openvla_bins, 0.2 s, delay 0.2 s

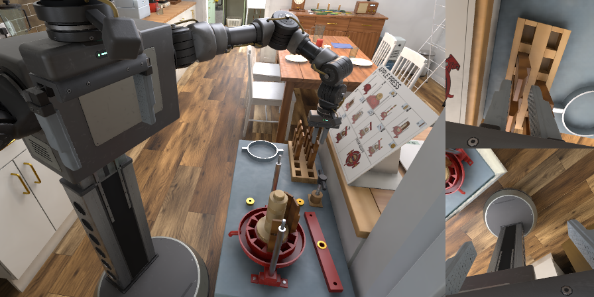R -142 -19 333, -1 80 60, -53 50 -68, 110. L 380 -33 1021, -1 80 59, -99 -9 11, 22. Base. Camera 1502, 1 -80 -60

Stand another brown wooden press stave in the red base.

128 128 128 128 128 128 255 128 133 130 128 128 128 52 128 128 128
